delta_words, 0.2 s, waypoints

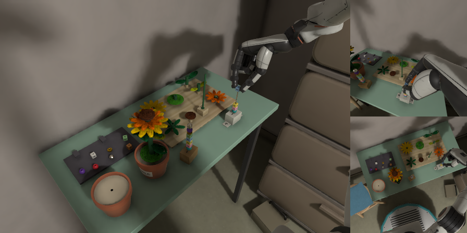R 206 452 658, -36 87 -34, -69 0 73, 1, tips 22 50 177, 23 81 178, 9 62 94, -14 59 84, -31 58 76. Base. Camera 1368, -1 67 74, 100 2 0

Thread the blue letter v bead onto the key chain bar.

R right 1 down 3 close 1t500504499i500495499m500500500r500500500l501500500 B500500500
